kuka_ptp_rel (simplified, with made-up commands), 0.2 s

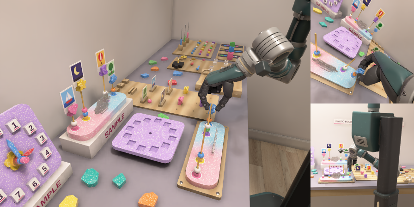R joints -8 12 -32 133 -31 -101 58, 370 -105 919, 5 -2 -100, 83 -56 5, 15, tips 15 31 124, 24 62 125, 6 62 125, -10 42 59, -21 40 53. Torso joints 802. Base. Camera 669 381 1255, -20 -83 -52, -97 23 1

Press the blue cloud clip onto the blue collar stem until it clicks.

GRIP(12.2)
SET_index({index_x 0.4, index_y 1.1, index_z 0.6})
SET_ring({ring_x 0.1, ring_y -0.9, ring_z 2.5})
SET_little({little_x 0.1, little_y -0.7, little_z 1.4})
